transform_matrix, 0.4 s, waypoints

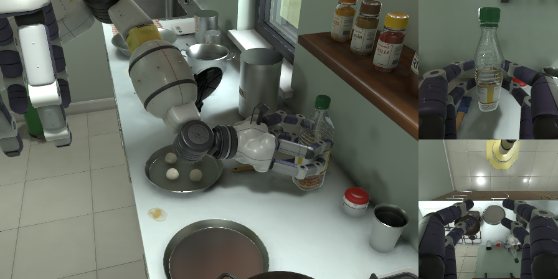R 571 0 1397, 0 0 -100, -46 89 0, 75, tips 29 -50 235, 29 51 235, -29 51 235, -29 -51 235. L 993 500 1048, 88 44 -21, 45 -90 0, 65, tips 29 44 233, 29 -46 234, -29 -45 234, -29 45 233. Camera 884 -407 1678, -15 80 -58, 98 19 0
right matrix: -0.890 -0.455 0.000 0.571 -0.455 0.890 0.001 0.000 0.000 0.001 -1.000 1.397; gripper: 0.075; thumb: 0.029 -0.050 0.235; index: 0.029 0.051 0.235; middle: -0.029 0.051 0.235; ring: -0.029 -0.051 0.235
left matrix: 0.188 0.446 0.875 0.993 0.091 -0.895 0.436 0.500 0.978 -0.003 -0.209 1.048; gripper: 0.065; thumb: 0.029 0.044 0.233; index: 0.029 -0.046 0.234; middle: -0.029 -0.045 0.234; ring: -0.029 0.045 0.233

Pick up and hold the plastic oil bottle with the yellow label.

right gripper: 0.076; thumb: 0.029 -0.051 0.235
left matrix: 0.189 0.446 0.875 0.993 0.091 -0.895 0.436 0.500 0.978 -0.002 -0.210 1.049; gripper: 0.050; thumb: 0.029 0.019 0.225; index: 0.029 -0.007 0.221; middle: -0.029 -0.006 0.220; ring: -0.029 0.006 0.220
